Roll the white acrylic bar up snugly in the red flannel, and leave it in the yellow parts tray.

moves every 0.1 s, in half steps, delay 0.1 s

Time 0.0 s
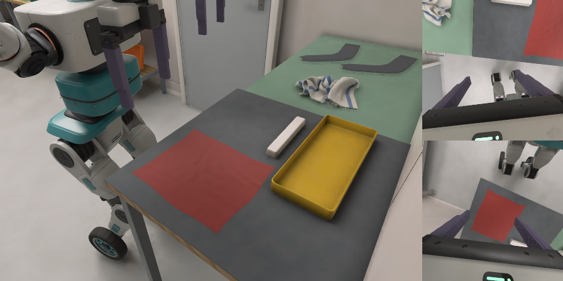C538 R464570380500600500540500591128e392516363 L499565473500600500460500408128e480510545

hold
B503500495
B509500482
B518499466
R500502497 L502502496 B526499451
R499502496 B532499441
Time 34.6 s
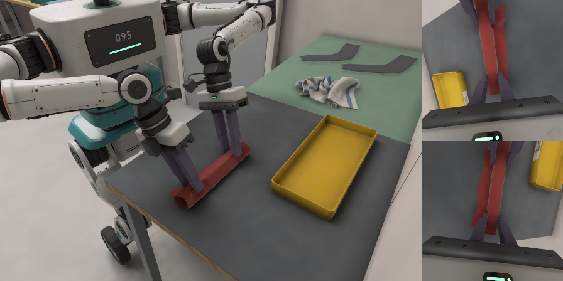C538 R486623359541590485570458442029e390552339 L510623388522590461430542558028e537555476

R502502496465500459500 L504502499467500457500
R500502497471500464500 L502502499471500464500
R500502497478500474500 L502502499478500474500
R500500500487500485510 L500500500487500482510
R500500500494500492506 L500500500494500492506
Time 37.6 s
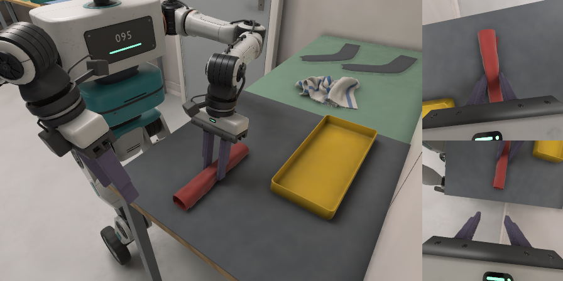C538 R455597335521598504576486437068e368546340 L497627374490599488424500564033e526568453

hold
hold
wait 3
L503486500
L510466503
L522450506499500498500
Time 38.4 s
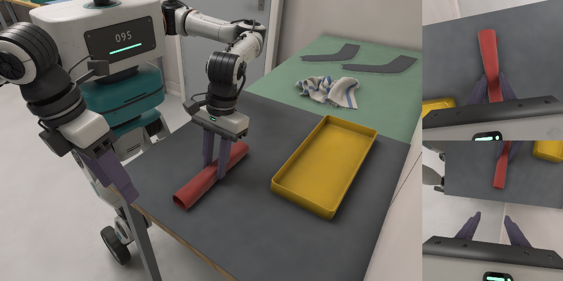C538 R455597335521598503576486436068e368546340 L498625374490599488424500565033e526568453

L537442513
L564438520498500497500
L590444529495498494500
L603458534494498495500e530474552
L609474535495500494500
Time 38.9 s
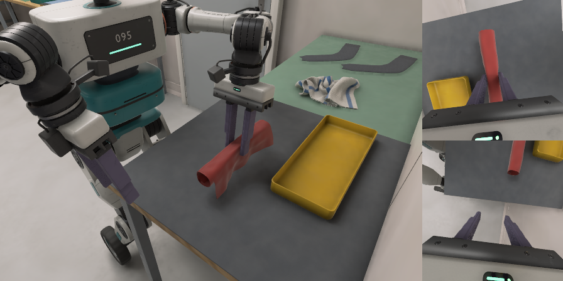C538 R455597335521598503576486436068e368546340 L515610379493599485423504564033e530561460

L611484534495500494500
L611494534496498495500
L614504531496498495500
L613512530495498494500
L602518525495500494500
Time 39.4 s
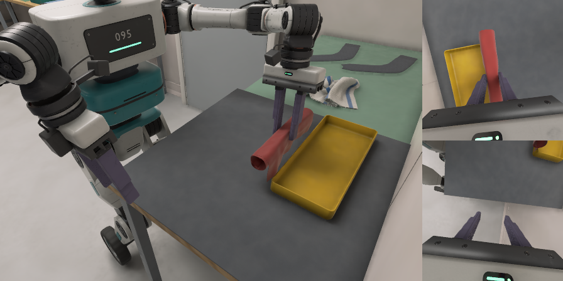C538 R455597335521598503576486436068e367546340 L546608388497598481423510563033e536560472

L588524520498500494500
L566530509
L544532500
L520518498
L504504499
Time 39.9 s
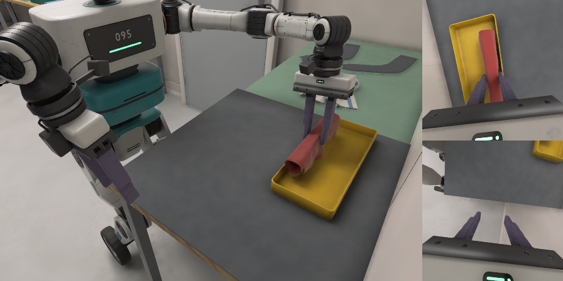C538 R455597335521598503576486436068e367546340 L565616391500598480423513563033e537563474

hold
hold
hold
hold
hold
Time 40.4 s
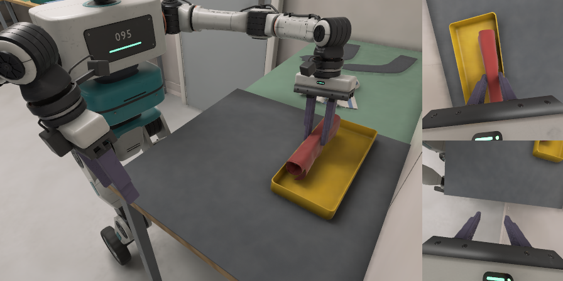C538 R455597335521598503576486436068e367546340 L565616391501598480423513563033e537563473

hold
hold
hold
hold
hold
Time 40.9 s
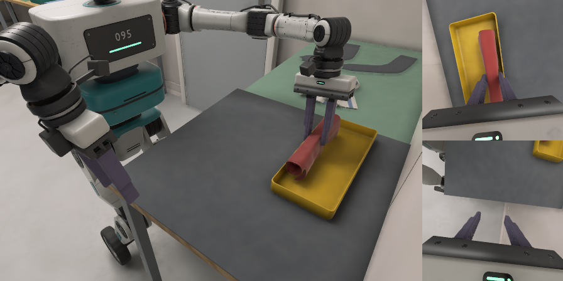C538 R455597335521598503576486436068e367546340 L565616391501598480423513563033e537563473

hold
hold
L507510493
L515522487
L519530486
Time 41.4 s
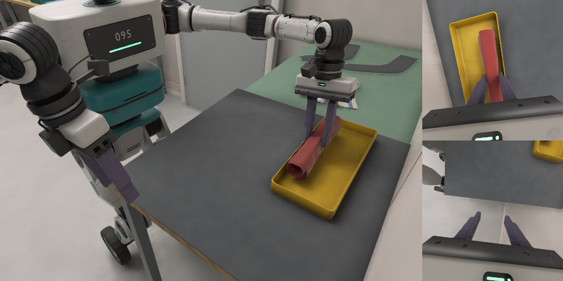C538 R455597335521598503576486436068e368546340 L566618390500598480423513563033e536563472

L521528485
L518524487
L513520488499500498500
L513516488
L515514489500500500513
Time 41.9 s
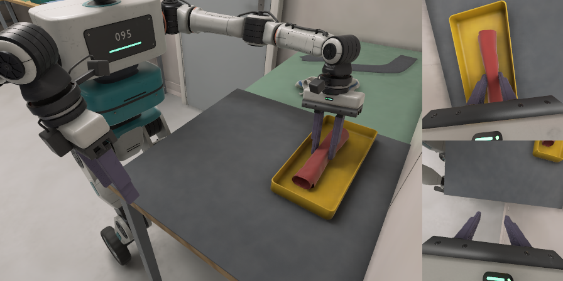C538 R455597335521598503576486436068e367546340 L570624386500598479423514563033e533566466

L513512491
L511512495
hold
hold
hold
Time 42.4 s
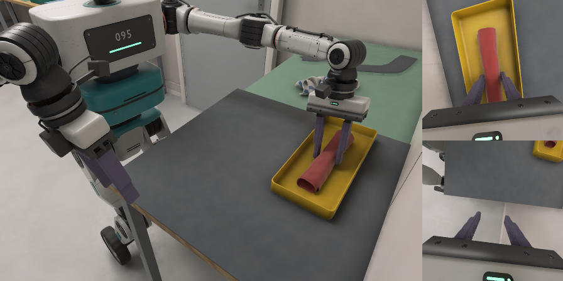C538 R455597335521598503576486436068e367546340 L573626385500598480423513563046e531565460

L500498500
hold
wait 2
L500482503
L497462510
L490446520
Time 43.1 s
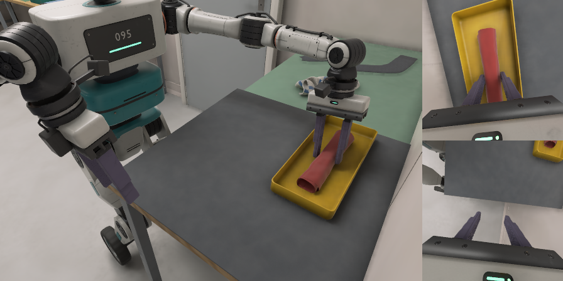C538 R455597335521598503576486436068e367546340 L573625385500598479423513563046e531565461

L479436530500500500524e523472550
L465430540501500502500e526468563
L452428550502500503500
L442432557504502505500
L434440560504502505500
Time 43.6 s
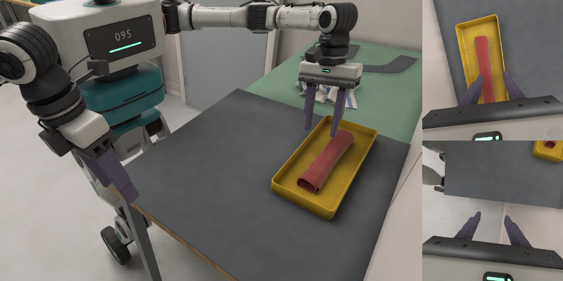C538 R455597335521598503576486436068e367546340 L565607394501598480423513563067e537558475

L438450554504502505500
L444462548504502505500
L454474538
L465482527504500505500
L481490514
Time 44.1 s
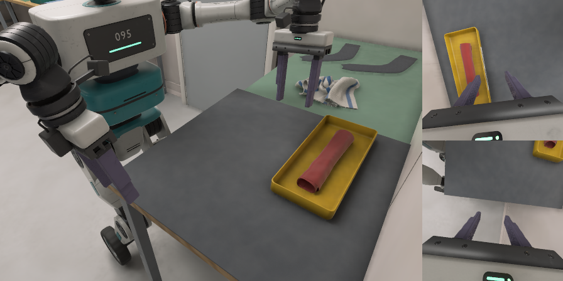C538 R455597335521598504576486436068e367546340 L550595408498598482424511564070e540556489

hold
hold
hold
hold
hold
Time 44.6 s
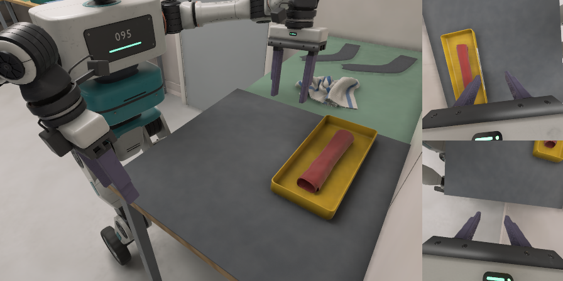C538 R455597335521598503576486436068e367546340 L548594410496598483424508564070e540555490

hold
hold
hold
hold
hold
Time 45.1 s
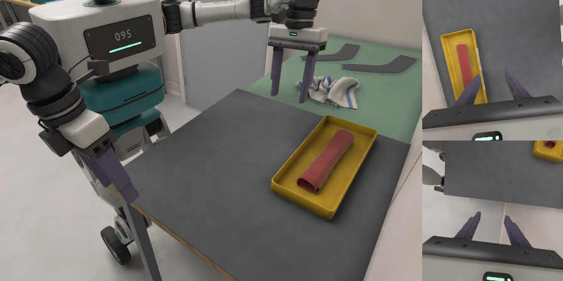C538 R455597335521598503576486436068e367546340 L548594410496598483424508564070e540555490

hold
hold
hold
hold
hold
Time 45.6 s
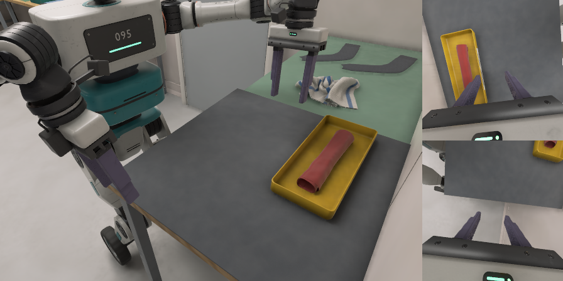C538 R455597335521598503576486436068e367546340 L548594410496598483424508564070e540555490

done
